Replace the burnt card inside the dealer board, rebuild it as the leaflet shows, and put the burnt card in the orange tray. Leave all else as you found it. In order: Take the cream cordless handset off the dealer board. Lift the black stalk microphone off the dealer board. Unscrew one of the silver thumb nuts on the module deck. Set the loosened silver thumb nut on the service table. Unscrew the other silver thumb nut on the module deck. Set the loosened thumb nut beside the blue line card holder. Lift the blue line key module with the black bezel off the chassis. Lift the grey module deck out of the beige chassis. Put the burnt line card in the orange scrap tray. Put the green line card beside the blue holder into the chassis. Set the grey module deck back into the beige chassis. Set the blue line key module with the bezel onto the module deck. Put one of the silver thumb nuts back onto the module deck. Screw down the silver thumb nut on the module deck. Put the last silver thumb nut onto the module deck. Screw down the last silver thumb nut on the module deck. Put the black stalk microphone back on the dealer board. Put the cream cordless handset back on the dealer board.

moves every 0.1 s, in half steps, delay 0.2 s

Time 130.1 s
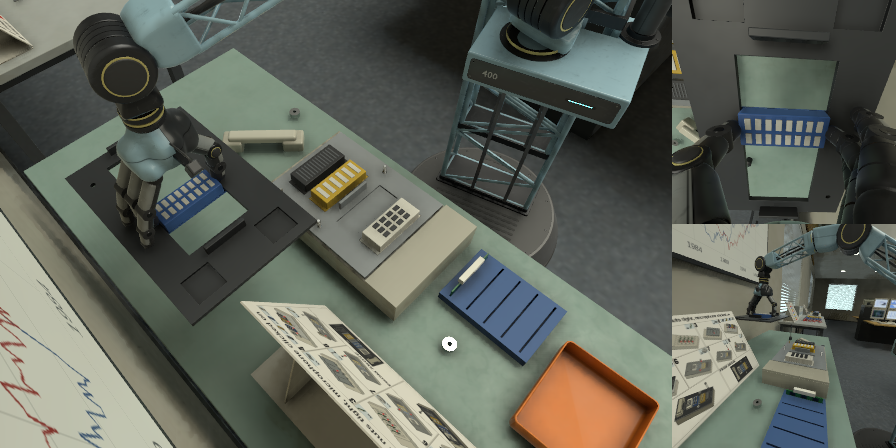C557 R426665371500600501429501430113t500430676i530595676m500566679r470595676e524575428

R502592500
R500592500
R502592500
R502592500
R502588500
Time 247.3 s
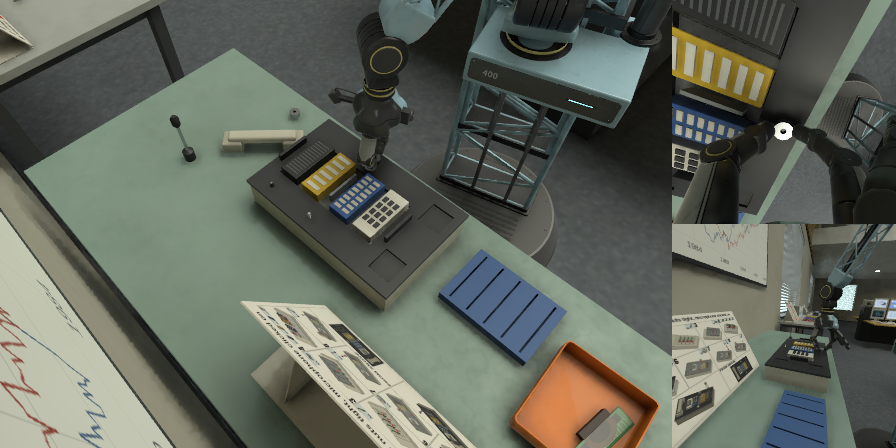C557 R512697423500600500559500580021t500477678i530627655m500521677r470626655e583537432

R501500504500606500500t500501497m500494502
R501500504500582500500t500502496m500492502
R500502502500540500500t500504495m500490500
R500502502500510500500t500507495m500489497
Rt500509497m500489495
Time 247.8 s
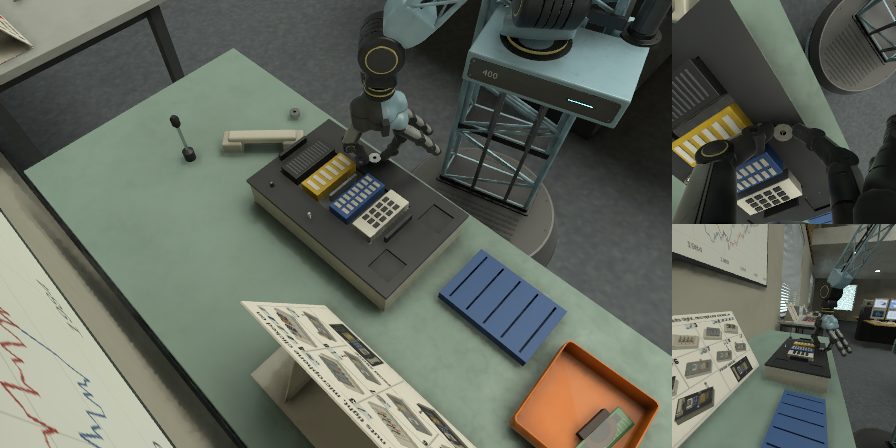C557 R512697423500600500599500510022t500474675i530627655m500520681r470626655e589542423

R500500500
Rt500502501m500499498
R500498500500494500500t500500501m500499500
R500498500500482500500t500499500m500499501e500500502
R500496500500446500500t500499499m500500501
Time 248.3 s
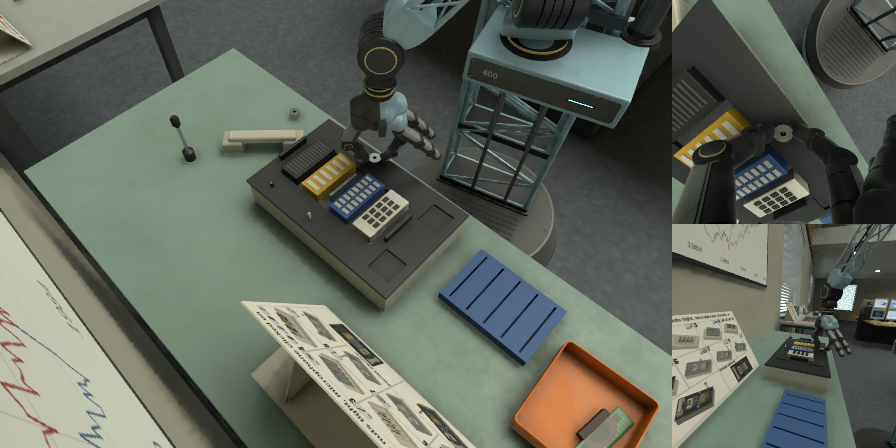C557 R512697423500600500600500509023t500475675i530627655m500521680r470626655e589542423

R500496500500412500500t500499499
R500494502500394500500t500499499m500501500
R500498502500392500500t500496499m500503499
R500500498500392500500t500491500i500499501m500506498r500499501
R500500500500392500500t500489501m500507498
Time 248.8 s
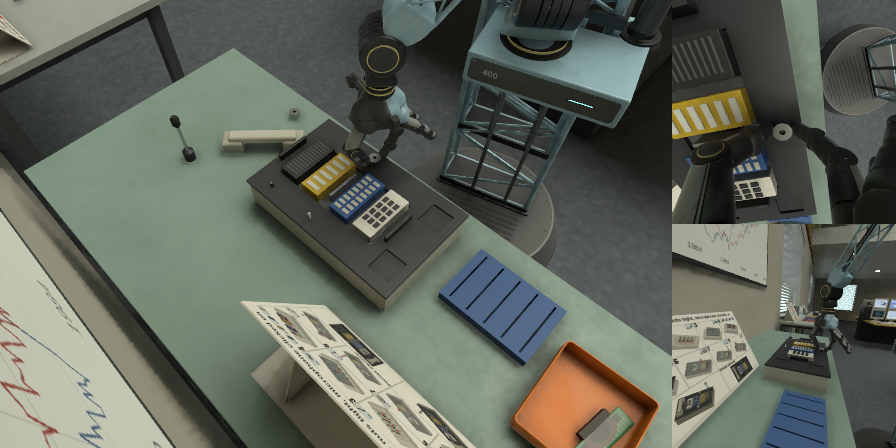C557 R512696423500600500581500559025t500473674i530627655m500522681r470626655e586539429

R500498500500394500500t500493502
R500498500500394500500t500498502i500499501m500503499r500499501
R500500500500394500500m500501499
R500500500500396500500t500502500i500499501m500500499
R500500500500398500500t500502500
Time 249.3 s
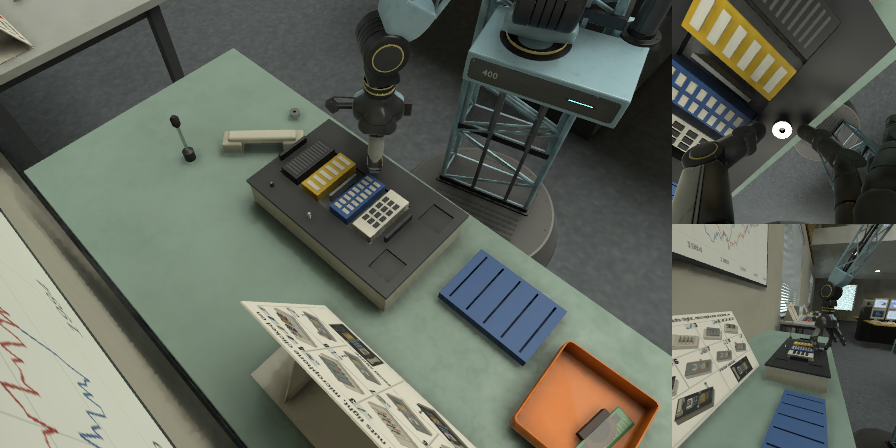C557 R512696423500600500490500599042t500464676i530626656m500529679r470625656e579534442

R500500500500398500500t500503500
R500500500500398498500t500503500
R500498500500398498500t500503500
R500500500500398500500t500503500
R500500500500398500500
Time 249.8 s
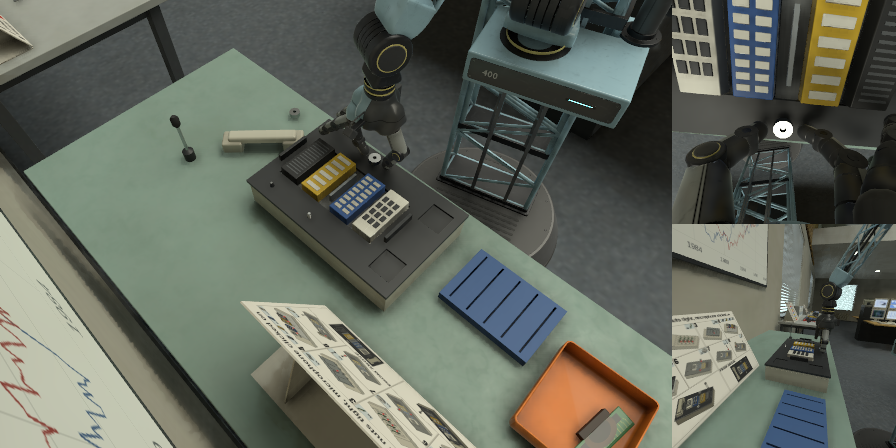C557 R512696423500600500415500553038t500467676i530625657m500528678r470625657e574533449

R500500500500400500500
R500500500500400500500
R500500500498400500500
R500500500498400498500
R500498500500402498500
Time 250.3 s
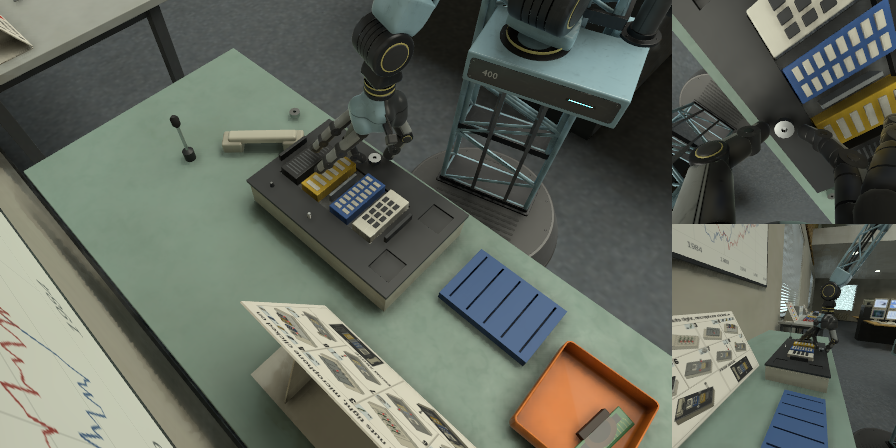C557 R512696423499600500406499466036t500469676i530625657m500528678r470625657e570532455

R500500498500402500500
R500500498500402500500
R500500500500402500500
R500500500500402500500
R500498500498402500500
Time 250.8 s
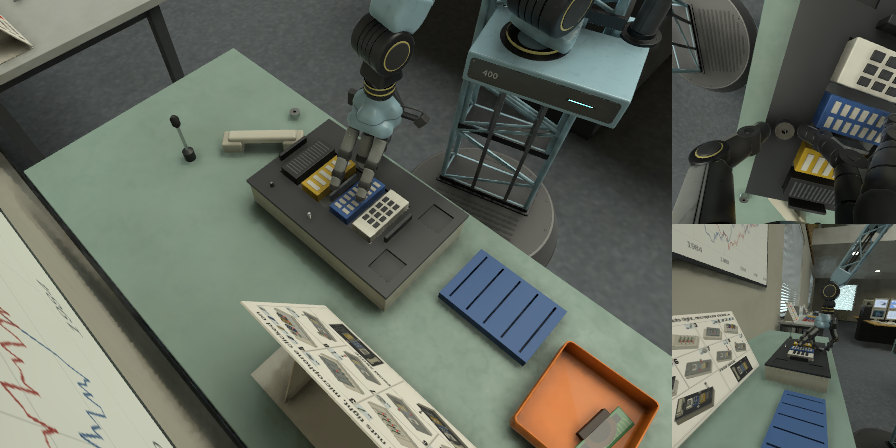C557 R512696423500600500466500406036t500469676i530625657m500528678r470625657e566532461

R500500500498402500500
R500500500500400500500
R502500500500398500500
R502498500500398500500
R500500502500398500500
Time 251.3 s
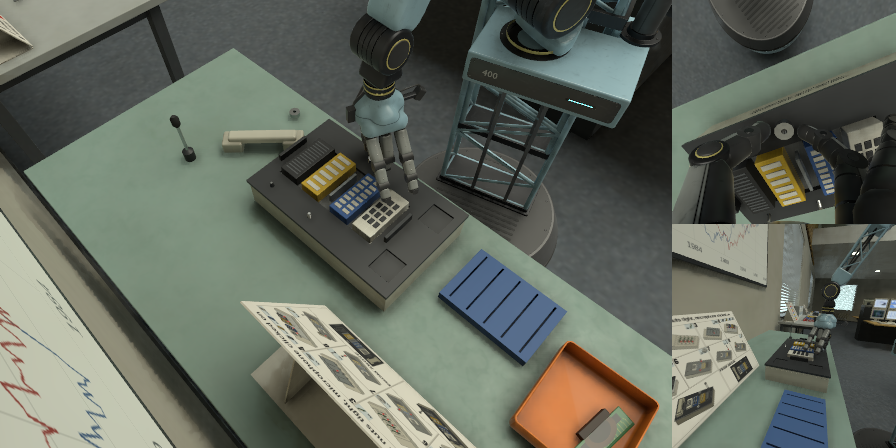C557 R512696423500600500551500414036t500469676i530625657m500529678r470625657e562532467

R500500502500398500500
R500500500500398500500
R500500500498398500500
R500500500498398500500
R500502500500398500500
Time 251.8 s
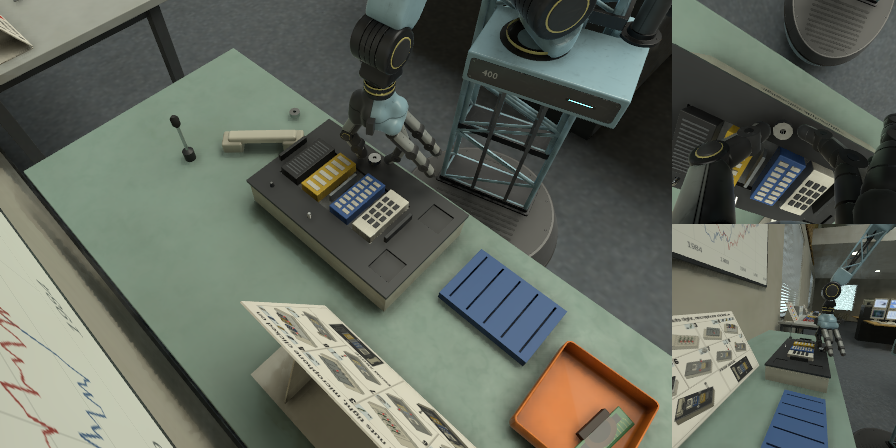C557 R512696423500600500599500487036t500469676i530625657m500529678r470625657e557533473

R500504500500396500500
R500506500500402500500
R500504502498436500500
hold
hold
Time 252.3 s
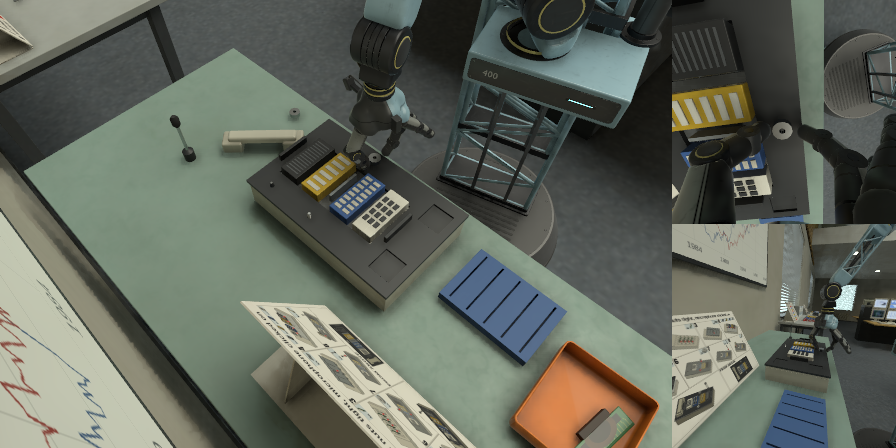C557 R512697423500600501573499568036t500469676i530625657m500529678r470625657e551535480

R500500498
hold
Rt500508500i500501499m500490500r500501499
hold
hold
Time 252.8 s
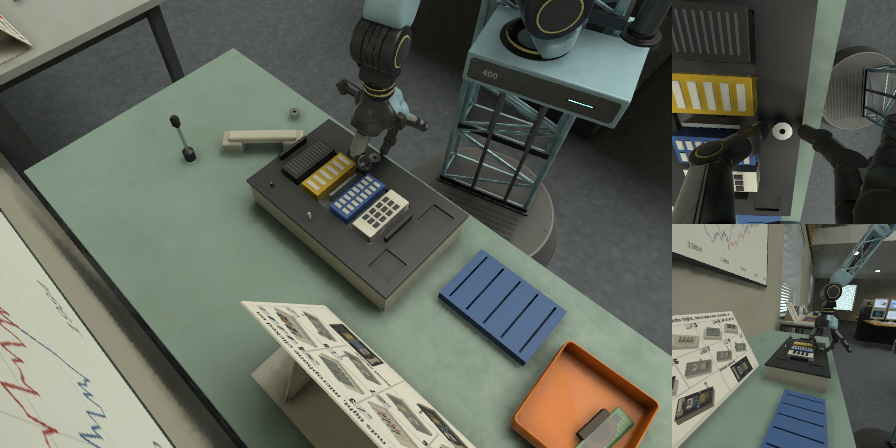C557 R512697423501600500570500571033t500470676i530625657m500527678r470625656e551535480

Rt500506500i500501499
Rt500509499m500495500
Rt500511498m500493499
Rt500513497m500491498
Rt500514496m500488497
Rt500515495m500486496
Rt500515493m500484494
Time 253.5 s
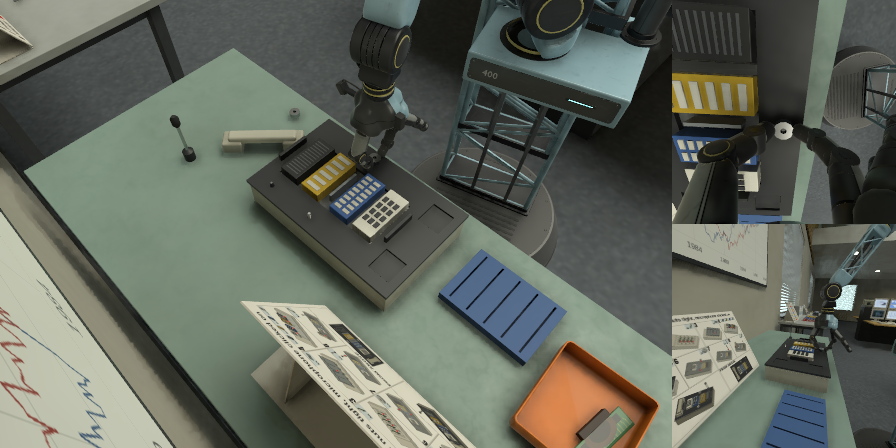C557 R512697423500600500570500571022t500476677i530626655m500521679r470626656e551535480

hold
hold
Rt500501500m500497499
R502500502500506500500t500502499m500495498
R502500502500542500500t500503499m500494497
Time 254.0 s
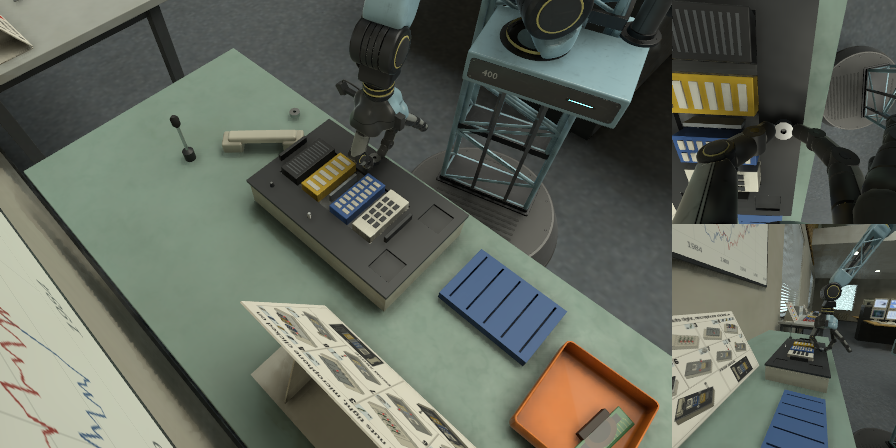C557 R512697423501600500570500571021t500476676i530626655m500521679r470626656e551536480

R502502502502582500500t500506498m500492496
R502502500502602500500t500509497m500490496
R500500500500604500500t500511496m500489496
R500500502500604500500
R502500502500604498500
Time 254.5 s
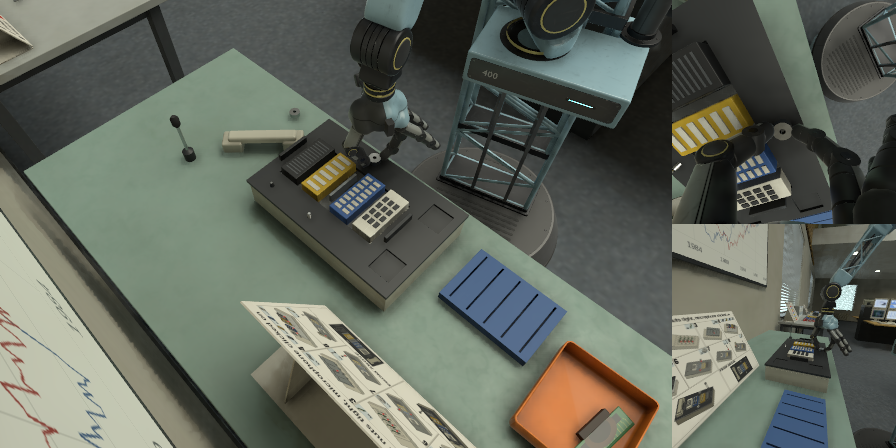C557 R512697423500600500599500515022t500475676i530626655m500520678r470626656e555534475

R502500502502604498500
R502500502502604500500t500503500m500498501
R502500502502604500500t500505500m500496501
R502500502500604500500t500507500m500494501
R500500502500604500500t500509499m500492499
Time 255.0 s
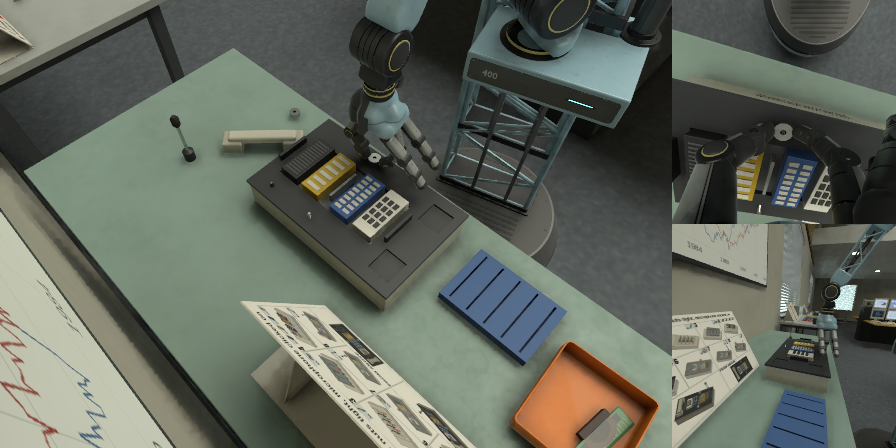C557 R512697423500600500572500431023t500475676i530626655m500521679r470626656e560533468

R500502500500604500500t500509498m500489497
R500502500500604500500t500509497m500487495
R500502500500602500500
R500502500500602500500t500500498m500495496
R500500500500602500500t500499497m500494496
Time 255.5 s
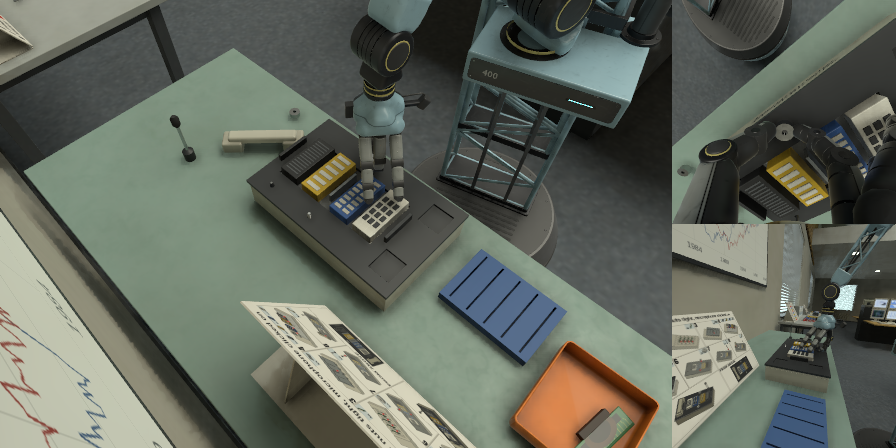C557 R512697423500600499490499401021t500478677i530626655m500522680r470626656e564532462

R498500502502604500500t500499497m500492496
R498500502502604500500t500501497m500488495
R500500502500602500500m500485494
R502498502500602500500t500504500m500483494
R501498504500602500500
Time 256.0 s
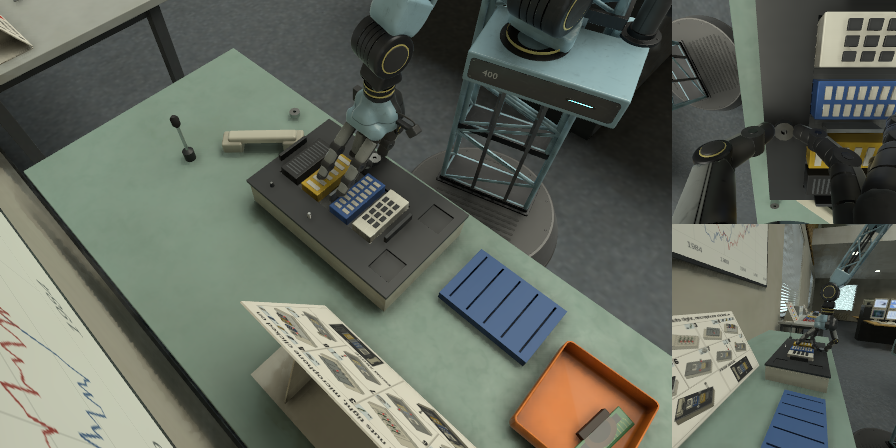C557 R512697423499600500415499447022t500475674i530626655m500521678r470626656e568533455

R502498502500602500500
R502500502500602500500t500503503m500497501
R502500502500604500500t500505503m500496501
R502500502500604500500t500507502m500494500
R502500502500602500500t500509500m500492499
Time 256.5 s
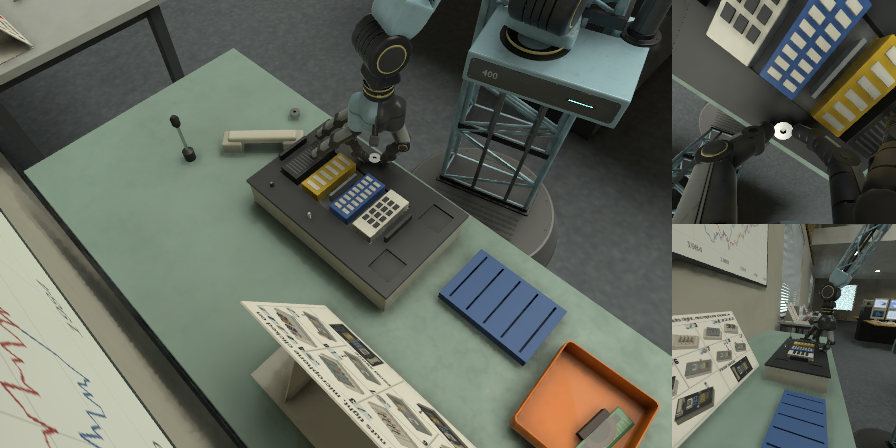C557 R512697423500600500406500534022t500475677i530626655m500521679r470626656e573533449

R500502502502602500500t500510497m500490497
R500502502502602500500t500510494m500488495
R500502502502604500500
R500502502500604500500
R500500502500606500500
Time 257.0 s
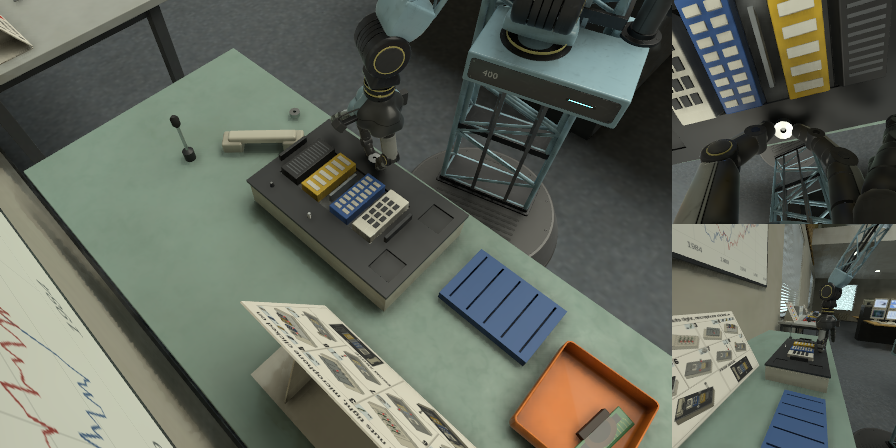C557 R512697423500600500470500595021t500475677i530626655m500520679r470626656e578535441

R500500502500608500500t500503499m500499499
R500500502502608500500t500505498m500498498
R498498502502606500500t500507497
R500500502500606500500t500510496m500495497
R499500504500608502500t500512494m500494497
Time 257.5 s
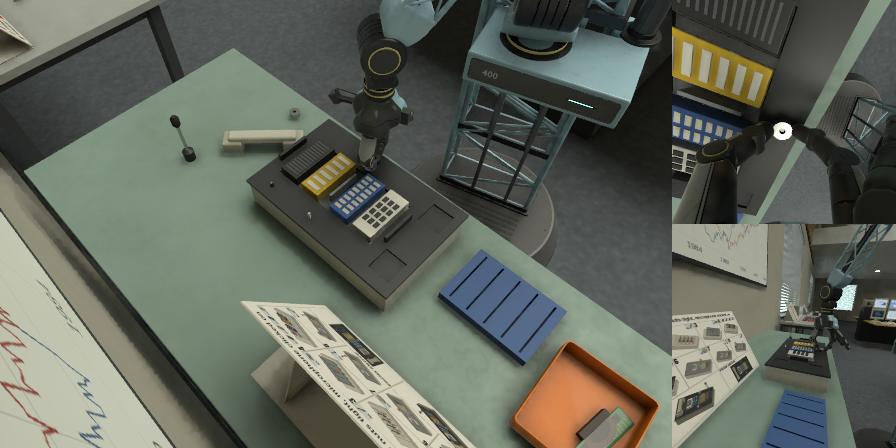C557 R513697423501600500559499581022t500474677i530626655m500520678r470626656e584538430

R499500504500608500500t500513494m500492497
R500498502502598500500
R502498502500560500500
R501498504500522500500t500501502m500496501
R501500504500502500500m500493501
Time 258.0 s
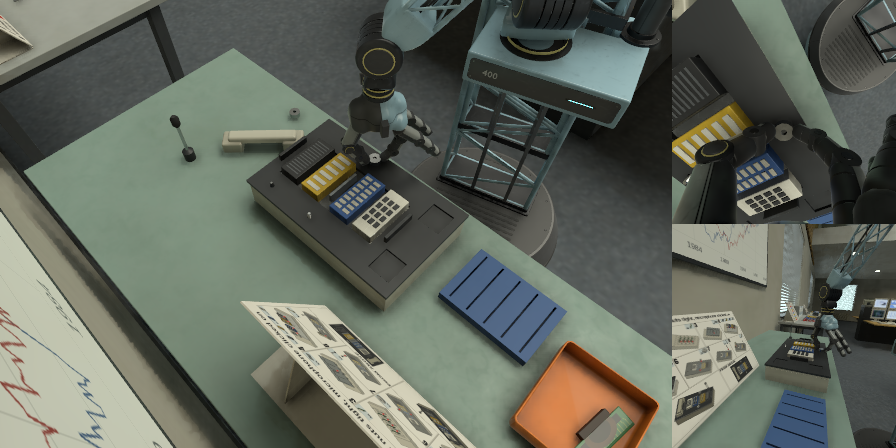C557 R512697423500600500599500510021t500477675i530626655m500521678r470626656e591544419

R502500502t500502503m500490500
Rm500489499
R500502502500496500500t500502500m500496499
R500502500500492500500t500501498m500502499
R500500500500466500500t500500498e494496509
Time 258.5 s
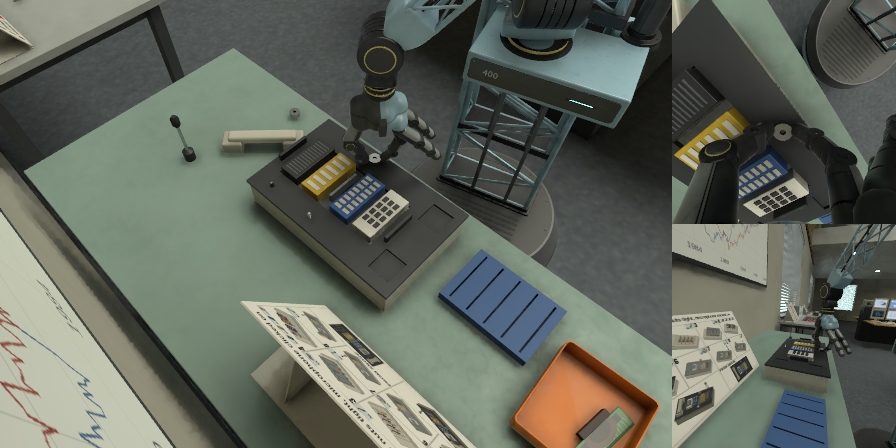C557 R512697423500600500600500510022t500475679i530626655m500520681r470626656e591544419

R500496502500426498500m500502499
R500494502500398498500t500499499m500502500
R500496500500390500500t500499499m500503500
R500498498500392500500t500496499m500506500
R500500498500392500500t500494499i500499501m500507499r500499501
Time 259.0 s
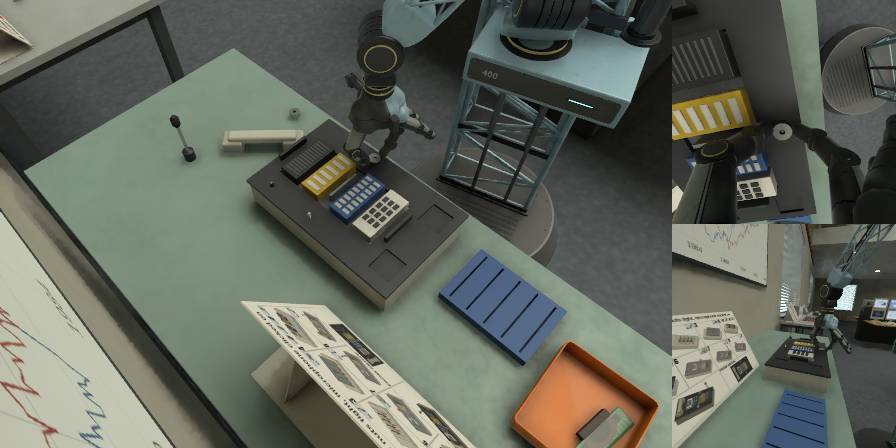C557 R512696423501600500575500566027t500473677i530626655m500523679r470626656e587540427

R500500502500394500500m500504499
R500500502500394500500t500499500
R502498500500394500500t500501500i500499501
R498498498500394500500
R500500500500396500500
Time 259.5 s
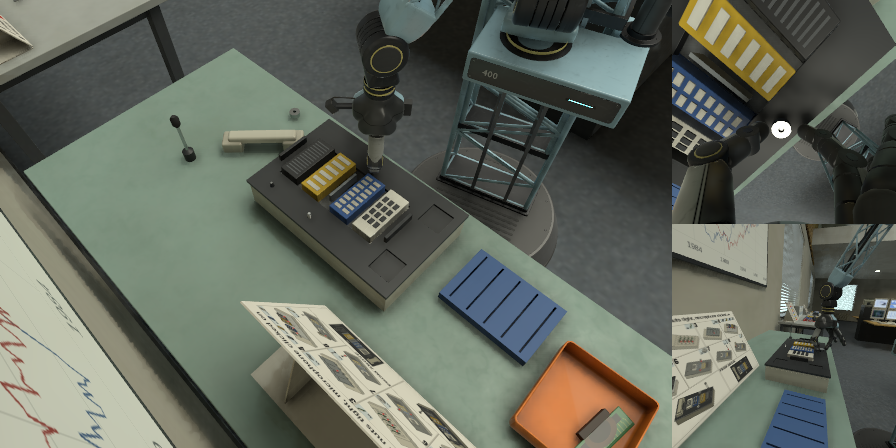C557 R512696423500600501490499599037t500468676i530625656m500529679r470625656e581535438

R500500500500398500500
R500500500500398498500
R500500500500398498500
R500500500498398500500
R500498500498400500500
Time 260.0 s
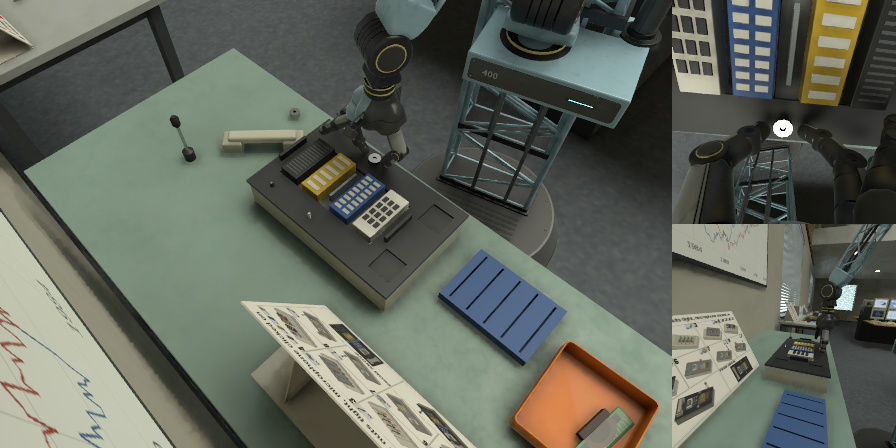C557 R512696423500600501415499552036t500469676i530625657m500529679r470625656e575534446

R500498500500400500500
R500500498500398500500
R500500500500398500500
R500500502500398500500
R500500500500398500500
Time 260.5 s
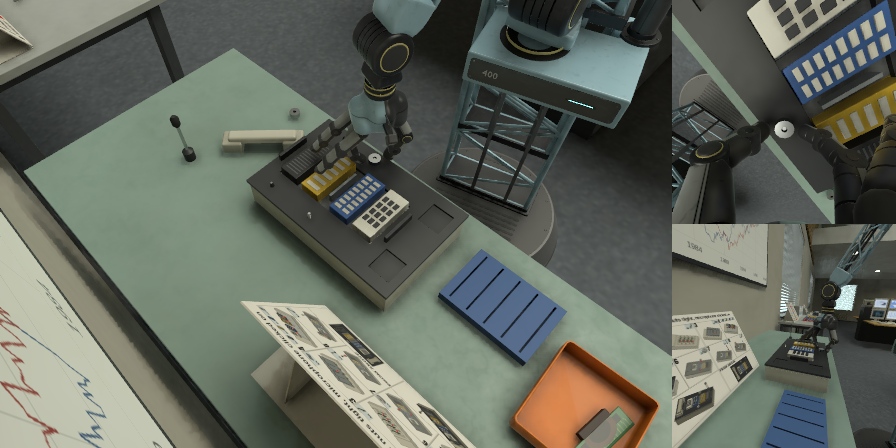C557 R512696423499600500406499466036t500469676i530625657m500529679r470625656e571532453

R500500498500398498500
R500500500500398498500
R500500500500400500500
R500500500498400500500
R502498500498402500500
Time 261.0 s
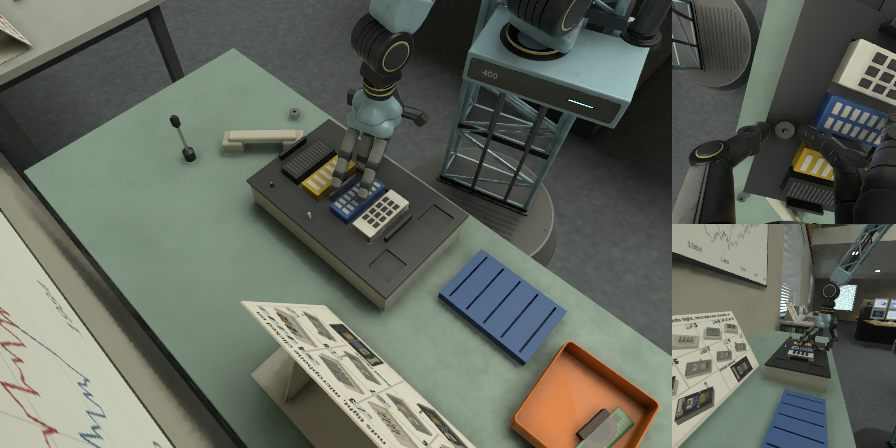C557 R512696423500600500469500405036t500469676i530625657m500529679r470625657e567532459

R500500500500402500500
R500500500500400500500
R500500500500398500500
R500500502500398500500
R502500500500398500500
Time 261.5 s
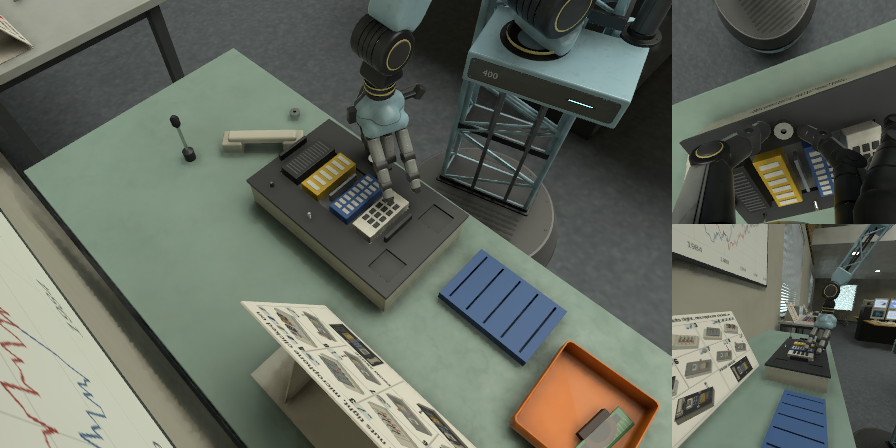C557 R512696423500600500554500416036t500469676i530625657m500529679r470625657e563532465

R502500500500398500500
R500500500498398500500
R500500500498398500500
R500500500500398500500
R500500500500398500500
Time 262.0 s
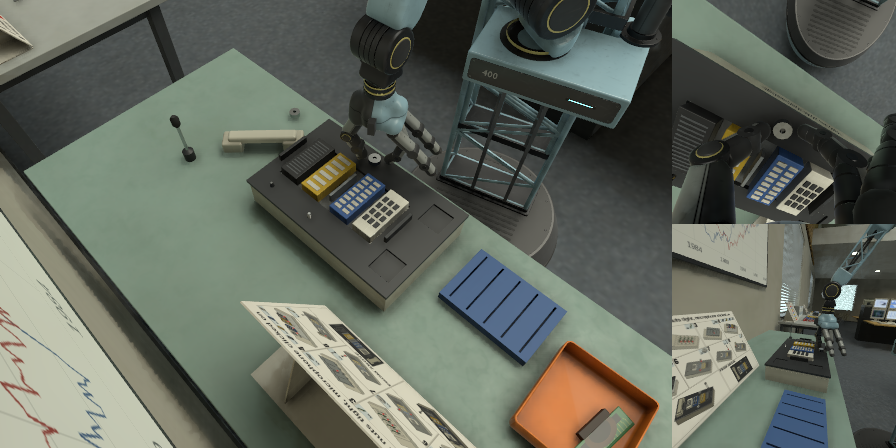C557 R512696423500600500600500491036t500469676i530625657m500529679r470625657e558533472

R500502502500398500500
R498506502498398500500
R500506500500424500500
R500504498500464500500
hold
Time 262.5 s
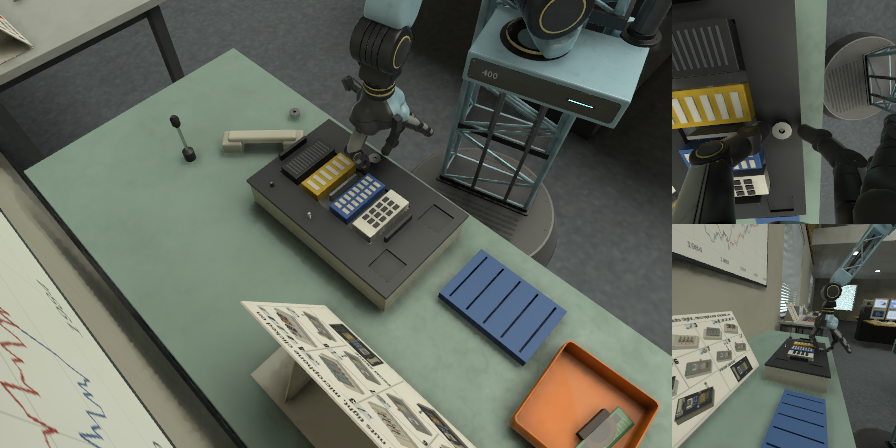C557 R512697423501600500573499569036t500469676i530625657m500529679r470625657e552535478

hold
hold
Rt500508500i500501499m500490500r500501499
hold
hold
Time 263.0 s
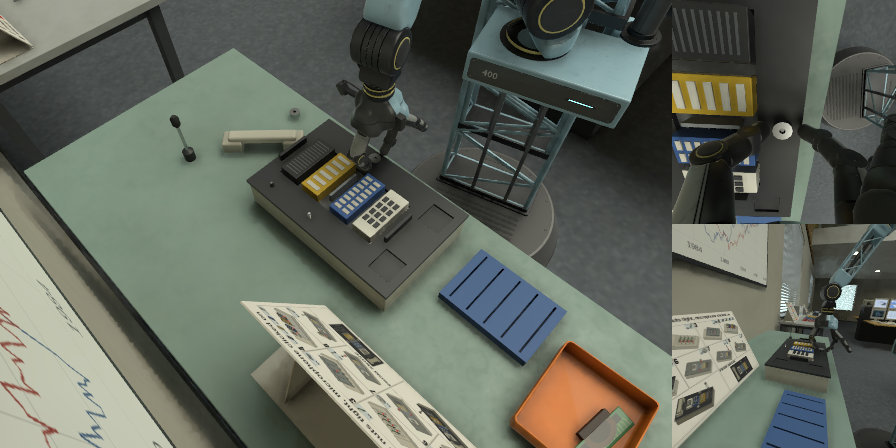C557 R512697423501600501570499571034t500470676i530625657m500527679r470625656e552535478

Rt500506499i500501499
Rt500508499m500496499
Rt500510498m500494498
Rt500512497m500492496
R502500502t500513496m500490496
Rt500514495m500488495
R502500502500500500500t500515494m500486494
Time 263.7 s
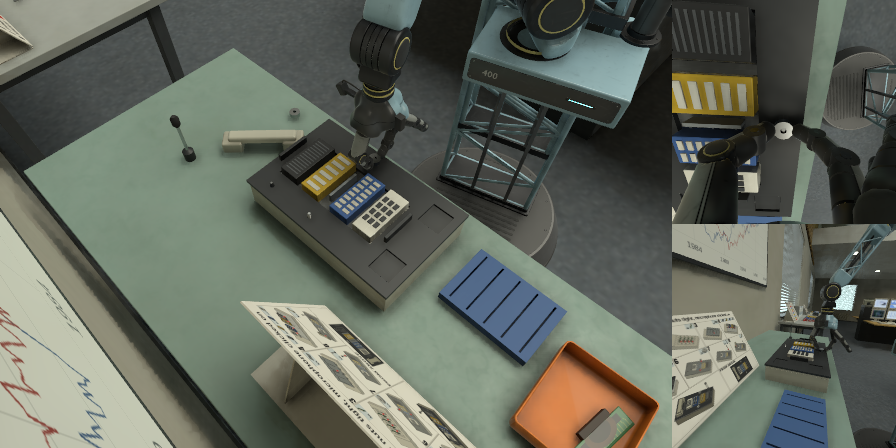C557 R512697423500600500570499571021t500476677i530626655m500521678r470626656e552535478

hold
hold
R503498505500500500500
R503498505500522500500
R503498505500562500500
R504498503500594500500
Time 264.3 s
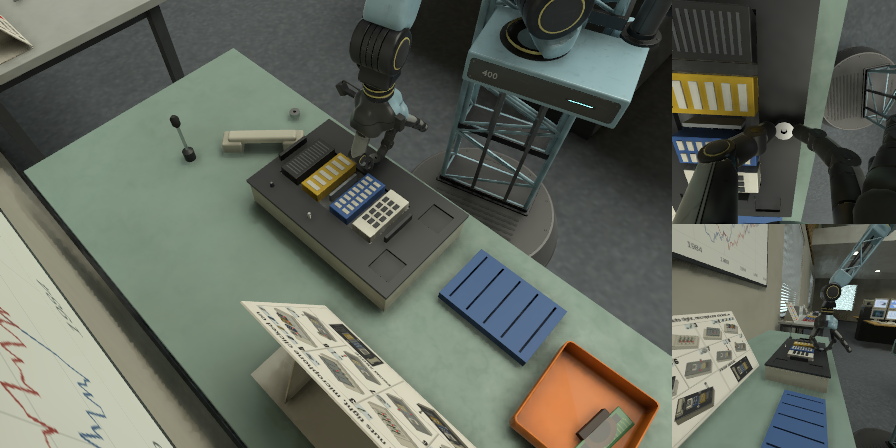C557 R512697423500600500571500571021t500477676i530626655m500521678r470626656e553535478

R504498503500606498500
R504500503500606498500
R504500503502604498500
R504498503502602498500
R504498503502604500500
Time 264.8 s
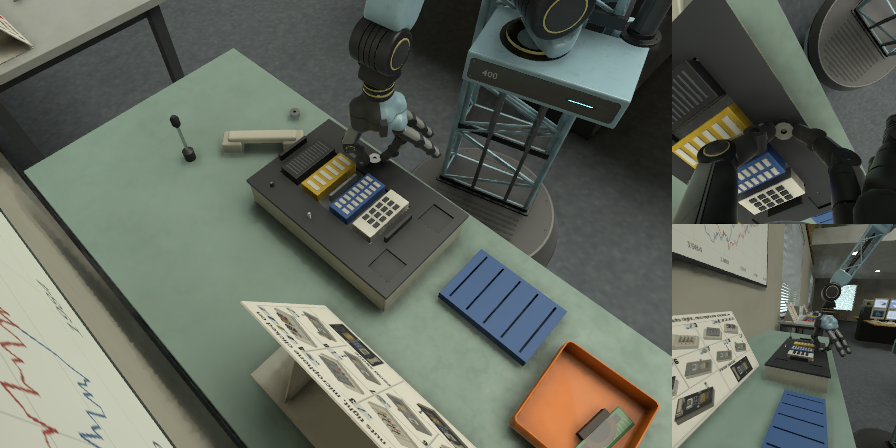C557 R512697423500600499600500497021t500477676i530626655m500521678r470626656e557533471

R504498503500604500500
R504498503500604500500t500499500m500496500
R504500503500602498500m500494500
R504500501500602498500m500491500
R502500500500604500500t500502499m500487498
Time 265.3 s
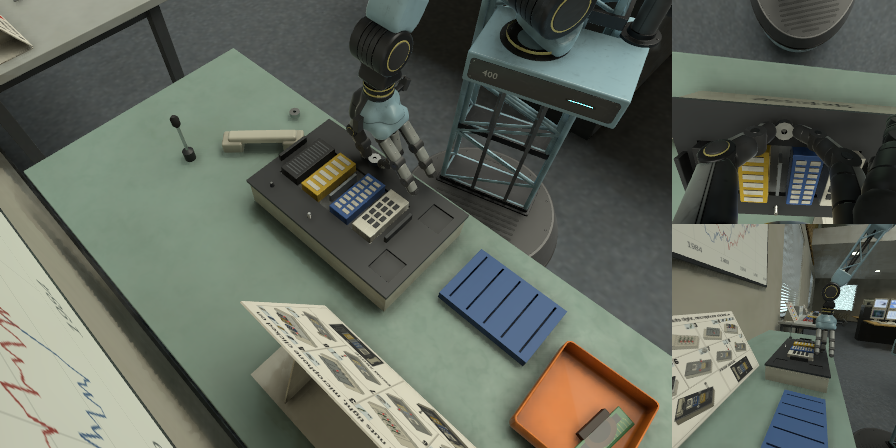C557 R512697423500600499560500420022t500477676i530626655m500522679r470626656e562533465

R500500502502604500500t500504499m500485497
R500500502502604500500t500507498m500484494
R499502504500602498500
R499500504500602500500
R501500504502604500500t500504499m500497497
